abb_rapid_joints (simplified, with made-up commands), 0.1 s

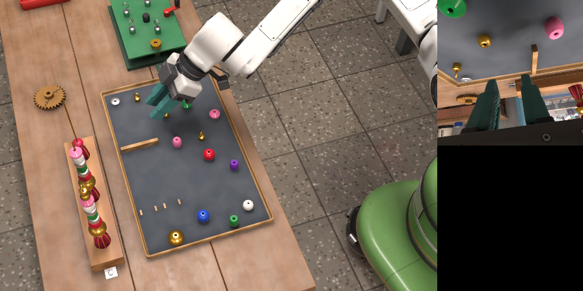R joints 103 94 -114 117 53 -34 45, 749 -403 75, 63 -11 -77, 17 99 -1, 30. Torso joints 388. Base. Camera 996 369 1095, -26 -50 -83, -89 46 0
MoveAbsJ [102.9,94.0,-113.5,117.4,53.0,-33.8,44.6], v10, fine, tool0;
g_MoveTo 30.1;
Set_torso [387.6];
Set_base [0.0,0.0,0.0];

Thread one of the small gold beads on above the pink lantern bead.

MoveAbsJ [105.1,93.5,-115.9,116.5,52.5,-31.0,42.4], v300, fine, tool0;
Set_base [-0.1,0.0,0.0];
